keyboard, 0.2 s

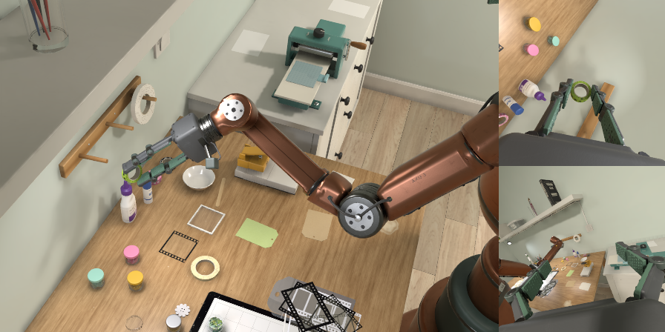R 701 777 1401, -99 7 -8, -7 13 99, 138. L -193 985 960, -82 52 -23, -50 -85 -12, 43. Camera 1260, 4 70 71, 100 -6 0

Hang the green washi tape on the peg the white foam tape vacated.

L> a8 r14 s6 i7 q8 x4
